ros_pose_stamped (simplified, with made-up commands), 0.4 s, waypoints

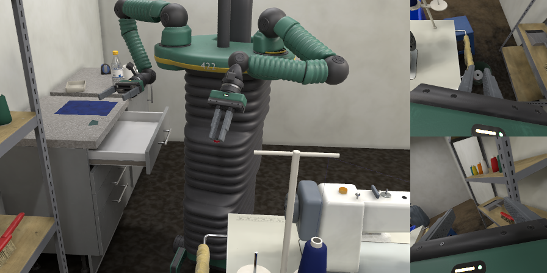R 257 -389 1039, 99 -9 -7, -10 -99 -13, 110. L 503 133 1051, 68 -5 -74, -8 -100 -1, 21. Base. Camera 1584 487 1557, -86 -31 -41, -34 94 1
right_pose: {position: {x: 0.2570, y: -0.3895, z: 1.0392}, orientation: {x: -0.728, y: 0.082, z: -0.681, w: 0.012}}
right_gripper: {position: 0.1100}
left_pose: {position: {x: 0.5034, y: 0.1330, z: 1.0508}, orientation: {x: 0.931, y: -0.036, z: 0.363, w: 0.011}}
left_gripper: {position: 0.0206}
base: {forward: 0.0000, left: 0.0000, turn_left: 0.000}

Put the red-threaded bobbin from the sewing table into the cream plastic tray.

right_pose: {position: {x: 0.2559, y: -0.3892, z: 1.0396}, orientation: {x: -0.727, y: 0.081, z: -0.682, w: 0.011}}
left_pose: {position: {x: 0.5022, y: 0.1336, z: 1.0513}, orientation: {x: 0.930, y: -0.036, z: 0.365, w: 0.012}}
left_gripper: {position: 0.0000}
base: {forward: -0.1193, left: -0.0230, turn_left: -0.207}
